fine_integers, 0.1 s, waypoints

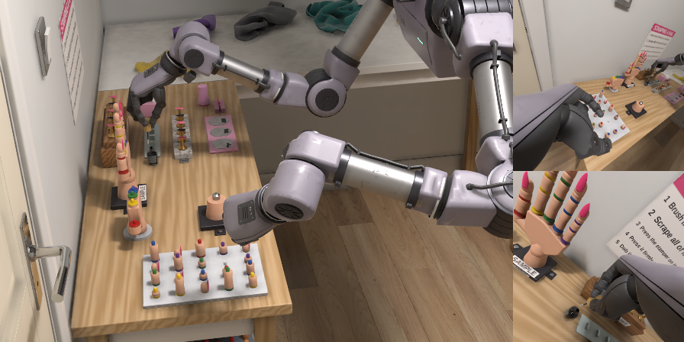R 627 -275 121, 9 -11 -99, 100 0 9, 4, tips 15 37 124, 21 53 125, 5 59 126, -12 43 56, -28 40 51. L 441 311 182, -29 -67 -69, -96 25 16, 23, tips 15 -20 125, 23 -73 125, 5 -43 74, -11 -40 66, -27 -38 59. Base. Camera 565 1565 949, -9 -88 -47, -99 13 -5
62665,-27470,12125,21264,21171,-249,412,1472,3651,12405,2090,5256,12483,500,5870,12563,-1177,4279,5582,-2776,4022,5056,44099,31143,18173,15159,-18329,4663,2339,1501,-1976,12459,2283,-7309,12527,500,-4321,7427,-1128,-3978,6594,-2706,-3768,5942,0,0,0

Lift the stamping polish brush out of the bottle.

62490,-27590,11769,19180,22653,-965,0,1540,5109,11966,2088,5119,12436,500,4290,11769,-1157,4205,5648,-2735,3950,5119,44094,31138,18172,15226,-18315,4650,2376,1434,-1959,12375,2278,-7353,12531,500,-4322,7437,-1134,-3977,6604,-2736,-3763,5909,35,-2,0
